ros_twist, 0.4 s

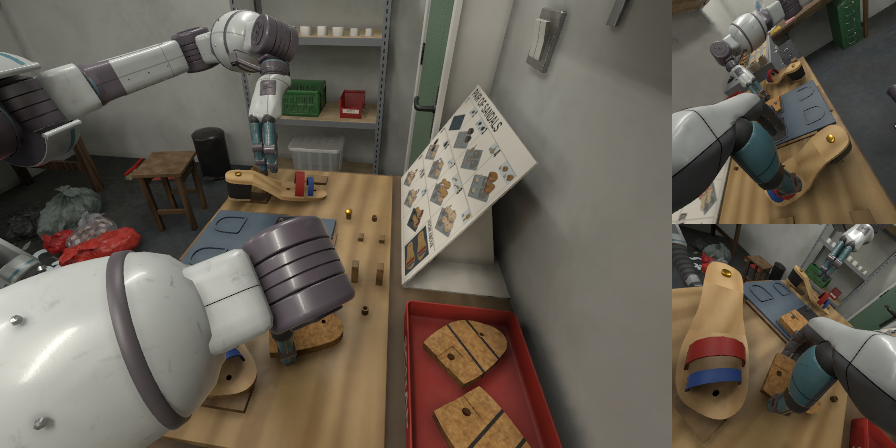R 808 -110 32, -1 1 -100, -38 93 1, 77, tips 21 7 154, 29 103 155, 5 105 154. L 659 266 136, 0 -1 -100, -21 98 -1, 91, tips 21 -2 153, 30 -114 155, 6 -114 155. Base. Camera 949 -414 463, -15 79 -59, 98 19 0

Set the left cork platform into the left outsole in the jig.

right_twist: {linear: {x: 0.001, y: 0.001, z: 0.020}, angular: {x: 0.00, y: 0.00, z: 0.00}}
right_gripper: {position: 0.061}
right_thumb: {thumb_x: 0.000, thumb_y: 0.000, thumb_z: 0.000}
right_index: {index_x: 0.001, index_y: -0.002, index_z: 0.000}
right_middle: {middle_x: 0.000, middle_y: 0.000, middle_z: 0.000}
left_twist: {linear: {x: -0.021, y: 0.000, z: -0.018}, angular: {x: -0.04, y: 0.20, z: 0.01}}
left_gripper: {position: 0.086}
left_thumb: {thumb_x: 0.000, thumb_y: -0.010, thumb_z: 0.000}
left_index: {index_x: 0.000, index_y: 0.006, index_z: 0.000}
left_middle: {middle_x: 0.000, middle_y: 0.004, middle_z: 0.000}
cmd_vel: {linear: {x: 0.000, y: 0.000}, angular: {z: 0.000}}
